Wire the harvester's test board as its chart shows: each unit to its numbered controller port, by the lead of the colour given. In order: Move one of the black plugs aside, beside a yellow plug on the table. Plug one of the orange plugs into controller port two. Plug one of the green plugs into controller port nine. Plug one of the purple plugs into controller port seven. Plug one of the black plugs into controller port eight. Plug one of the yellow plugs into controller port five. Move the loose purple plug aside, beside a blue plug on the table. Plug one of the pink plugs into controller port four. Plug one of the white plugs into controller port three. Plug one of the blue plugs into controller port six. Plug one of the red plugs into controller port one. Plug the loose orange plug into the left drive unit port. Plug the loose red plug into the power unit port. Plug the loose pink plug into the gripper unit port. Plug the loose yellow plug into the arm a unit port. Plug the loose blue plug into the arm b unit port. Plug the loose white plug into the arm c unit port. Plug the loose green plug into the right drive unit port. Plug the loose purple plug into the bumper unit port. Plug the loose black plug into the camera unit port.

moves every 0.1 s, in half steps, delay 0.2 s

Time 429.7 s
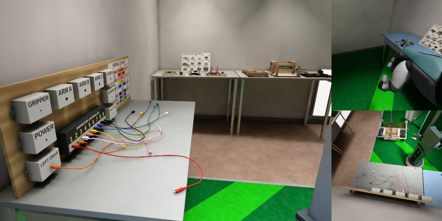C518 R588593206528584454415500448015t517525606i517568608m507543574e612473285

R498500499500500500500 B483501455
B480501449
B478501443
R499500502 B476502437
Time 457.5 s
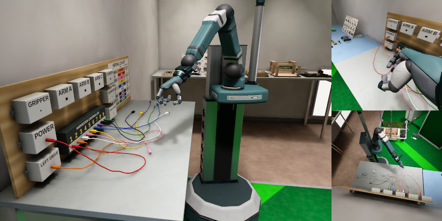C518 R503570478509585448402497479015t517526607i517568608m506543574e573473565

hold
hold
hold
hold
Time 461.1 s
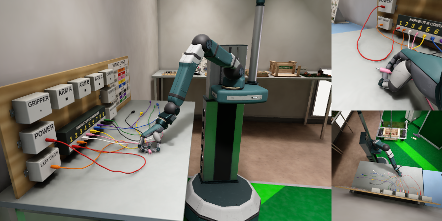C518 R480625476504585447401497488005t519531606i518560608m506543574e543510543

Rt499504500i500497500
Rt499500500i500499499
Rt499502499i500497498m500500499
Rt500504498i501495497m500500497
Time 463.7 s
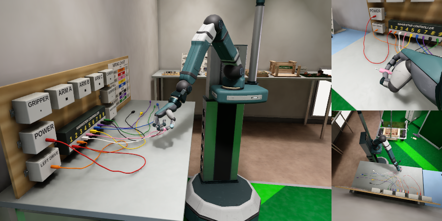C518 R499599482510576436401516502001t518534606i519556608m507544565e558487553

R582442521490518475500m500501499
R582444521490516475500
R581446520491516477500
R578448517491514477500
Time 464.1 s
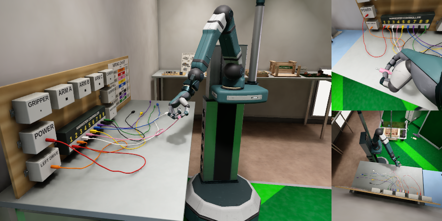C518 R516586486514568428407534513001t518534606i519556608m506545563e571475562

R566454515494512479500
R552466510497510485500
R530482502498504490500
R511494499t501505498i501496498
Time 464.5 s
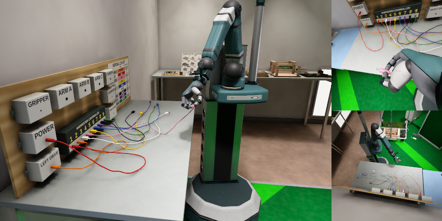C518 R530575490516561422415548520001t518534606i519556608m506545563e585468574

Rt501504498
Rt500502499i500498499
R501500498m500499502
Rm500499503
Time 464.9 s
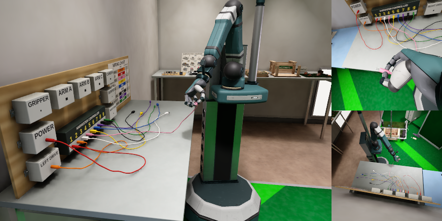C518 R533574491516560422416550521001t518534606i519556608m506545563e588467577

R500500497
hold
hold
hold
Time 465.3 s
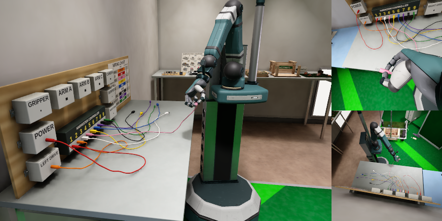C518 R533574490516560422416550521001t518534606i518557608m506544566e588467577

B502500499
B508500494
B517500486
B526499476
B534499468
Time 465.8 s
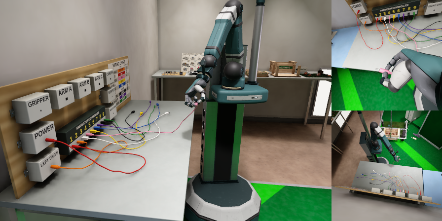C518 R533574490516560422416550521001t518534606i518557608m506544566e587467575

R498500499 B541498463
B549498458
Rt501503499i501496499m500500501 B555498454
R498502499 B561497450
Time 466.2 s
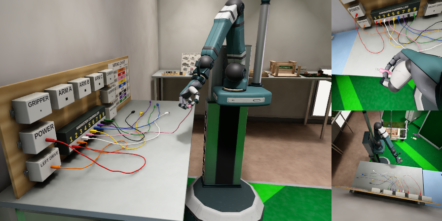C518 R523574482509560421418550528001t518534606i518556608m506544566e585467563

B564497445
B568496444
R497500500500500500500 B570496442
B571496441
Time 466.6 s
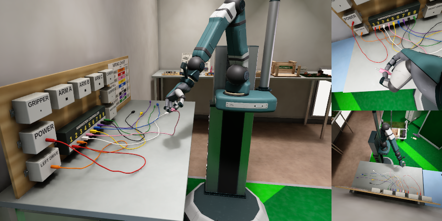C518 R505574469497560420423550540001t518534607i519556609m506544567e578467540

B570496442
B569496443
B567496445
B562497449
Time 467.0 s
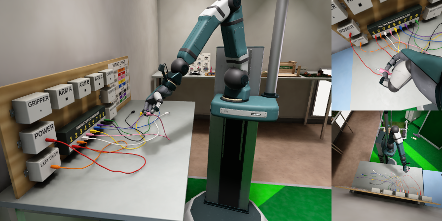C518 R480574458483560422432550553001t519534607i519556609m506544567e565467514

B558497453
R502500501 B552497457
B546498462
B538498470
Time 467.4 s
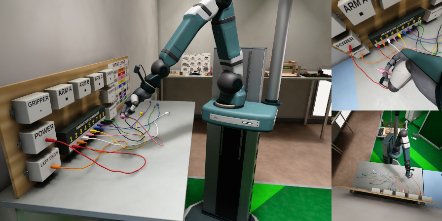C518 R457574451471560426441550564001t519534607i519556609m506544567e550467493

R502498501 B530499476
B522499483
B513499490
hold
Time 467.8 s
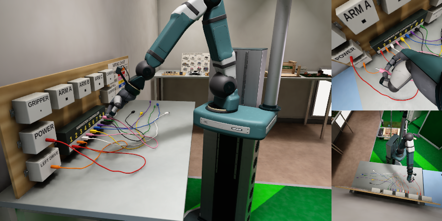C518 R442574449464560429448550569001t519534607i519556609m506544567e539467482

R502498501
hold
hold
R489494485492510493500 B500500500
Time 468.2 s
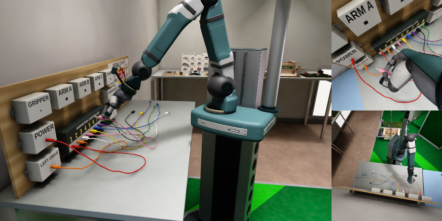C518 R440574448463560429449550570001t519534607i519556609m506544567e537467480

R481484473484518488500
R476482463481522486500
R476482461479524484500i500497498
R476482461480526483500
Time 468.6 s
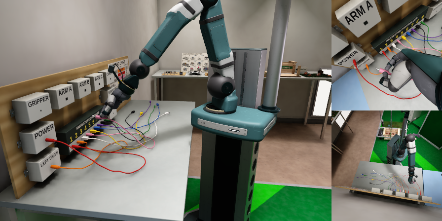C518 R438572445460557428456556570001t519534607i519556609m506544567e536467479

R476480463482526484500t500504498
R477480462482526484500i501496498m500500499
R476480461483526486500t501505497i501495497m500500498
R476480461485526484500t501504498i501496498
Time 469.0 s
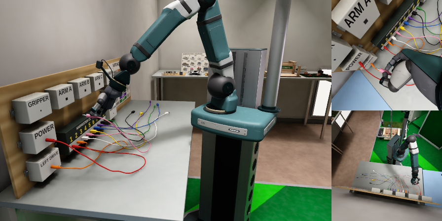C518 R432568437453552428476571567001t519534607i518556609m506544567e533468476

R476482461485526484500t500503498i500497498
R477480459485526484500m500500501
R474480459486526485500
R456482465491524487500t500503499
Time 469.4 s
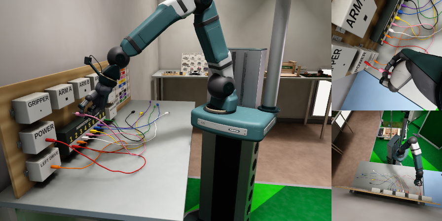C518 R426563429445549432498580560001t519534606i519556609m506544565e529470473

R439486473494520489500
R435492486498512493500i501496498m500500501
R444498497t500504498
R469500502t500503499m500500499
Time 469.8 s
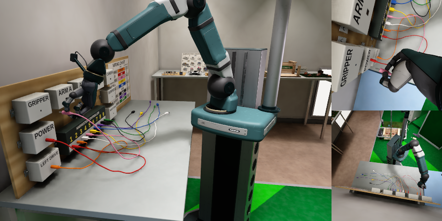C518 R417560422439551439517583553001t519534606i518556609m506544566e521474469

R489500501m500500499
hold
Rm500500501
hold
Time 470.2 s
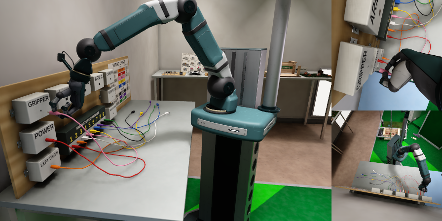C518 R409560422438552441519583553001t519534606i519556609m506544566e515477467

hold
R502498501
hold
hold
hold
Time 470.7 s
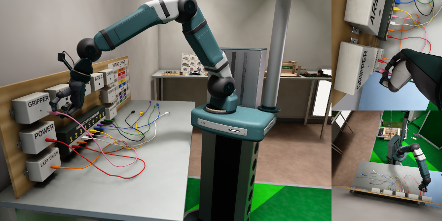C518 R409559422438551440518583553001t519534607i519556609m506544566e515477467

R489498506509488492500
R480496511516478488500
R474498509513484491500
R476498506505492497500
R482498503
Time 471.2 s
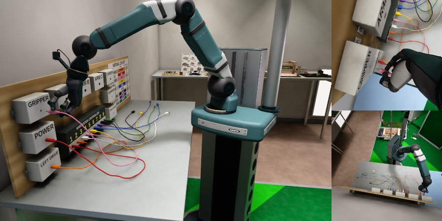C518 R407559423446558439518579559001t519534607i519556609m506544566e512479467

R486500501
hold
hold
R499500502t501504498
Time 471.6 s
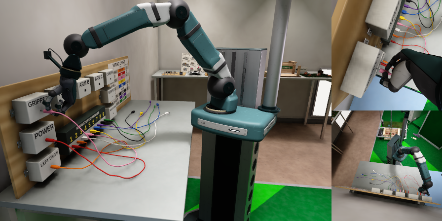C518 R403559424449560439517577562001t518534607i519556609m506544566e508482466

Rt501503499
hold
Rt501504498
R497500500t502506497i501494496m500500499
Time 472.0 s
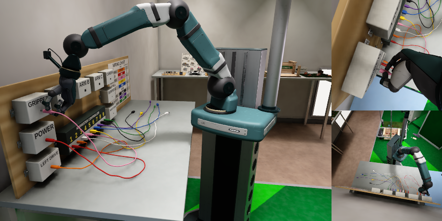C518 R403559424449560439517577562001t518534607i519556609m506544566e508482466

R493498499501504496500t502511494i502490493
R487498499501506493500t503517491i503485490
R483500501502508491500t503519489i504482488m500500498
R482500503502506491500
